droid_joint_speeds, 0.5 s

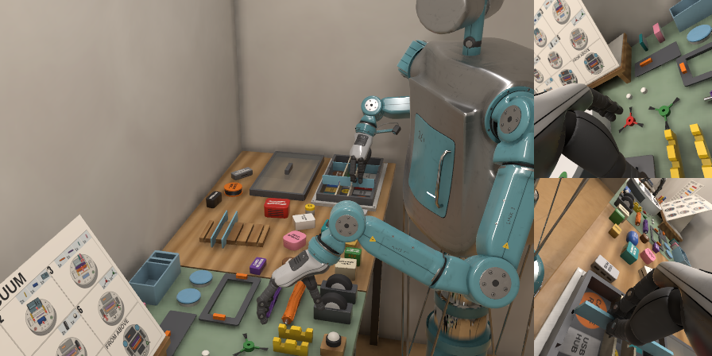R joints -52 21 49 119 90 -73 -84, 146 -421 843, 8 1 -100, 66 75 6, 0, tips 16 37 125, 24 49 125, 7 54 125. L joints 27 25 -20 107 17 -83 25, 524 239 907, 0 0 -100, -100 0 0, 96, tips 15 12 123, 21 -106 124, 4 -106 125. Torso joints 346. Base. Camera 758 1203 1668, -18 -89 -43, -98 21 -3

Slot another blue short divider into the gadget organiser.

[0.01, 0.00, -0.01, -0.02, 0.00, 0.00, -0.01, 1.00, 0.000, 0.000, 0.000, 0.000, 0.000, 0.000, 0.000, 0.000, 0.000, 0.00, 0.00, 0.00, 0.00, 0.00, 0.00, 0.00, 0.00, 0.000, 0.000, 0.000, 0.000, 0.000, 0.000, 0.000, 0.000, 0.000, 0.000, 0.000, 0.000, 0.000]
